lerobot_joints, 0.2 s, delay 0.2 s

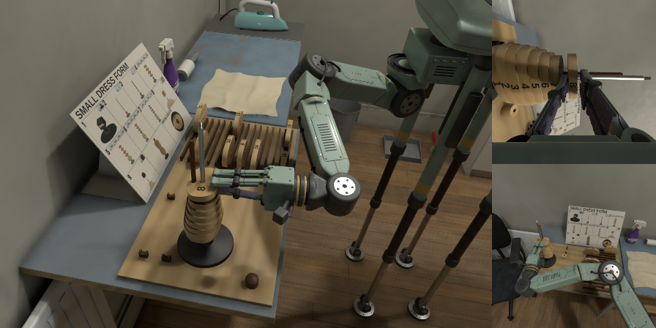R joints -23 112 -107 88 -152 104 15, 717 507 219, 100 -2 -1, 1 0 100, 21. Torso joints 602. Base. Camera 643 1059 756, 3 -76 -65, -100 -8 4
{"j1.pos": -22.6, "j2.pos": 111.5, "j3.pos": -107.0, "j4.pos": 87.7, "j5.pos": -152.3, "j6.pos": 104.2, "j7.pos": 15.4, "grip.pos": 17, "t1.pos": 601.9, "forward.pos": 0.0, "left.pos": 0.0, "turn_left.pos": 0.0}

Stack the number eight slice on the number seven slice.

{"j1.pos": -20.3, "j2.pos": 112.4, "j3.pos": -102.0, "j4.pos": 95.7, "j5.pos": -147.0, "j6.pos": 109.7, "j7.pos": 16.7, "grip.pos": 25, "t1.pos": 601.9, "forward.pos": 0.0, "left.pos": 0.0, "turn_left.pos": 0.0}
